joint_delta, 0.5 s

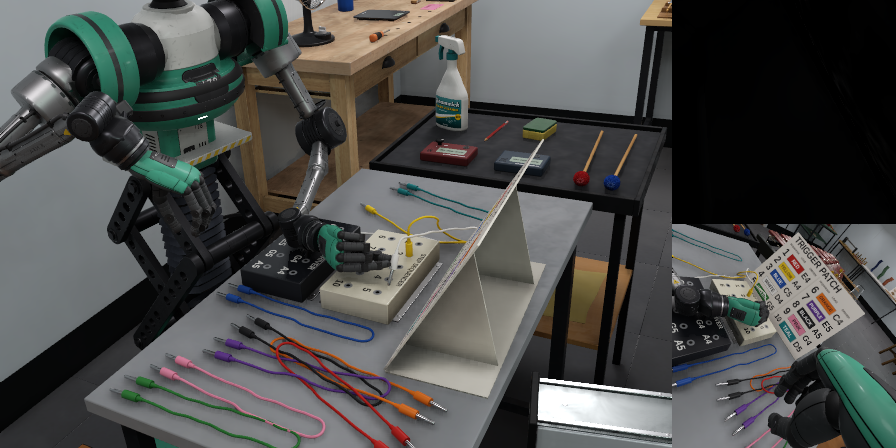R joints -12 62 29 130 85 -79 -15, 369 -298 1042, -1 0 -100, 74 67 0, 18, tips 15 30 124, 21 63 125, 4 63 125, -12 64 122, -27 66 109. L joints 30 14 -71 82 -71 -58 26, 542 -7 883, 87 49 -7, -50 85 -19, 3, tips 15 -34 124, 16 -59 124, 7 -45 63, -10 -43 56, -22 -42 50. Torso joints 312. Base. Camera 1226 -907 1550, -59 67 -46, 77 63 -7

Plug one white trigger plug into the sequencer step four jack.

R499500499499499501499500i500500500m500500501r500500500l500500500 L507533556607776543330504t500503501i499498501m499501507r500502506l500502505 T501 B500500500
